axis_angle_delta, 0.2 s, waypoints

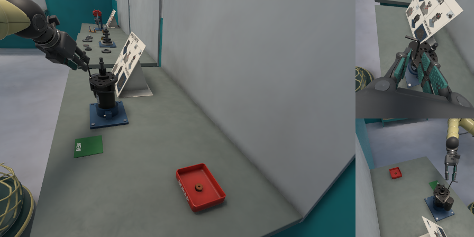R 656 -227 249, 45 62 -65, 81 -59 0, 28. Base. Camera 608 -959 464, 47 70 -53, 86 -50 9

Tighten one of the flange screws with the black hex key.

position: -0.5 0.2 1.5; rotation: -0.47 0.29 0.84 16.1
base: 0.0 0.0 0.0
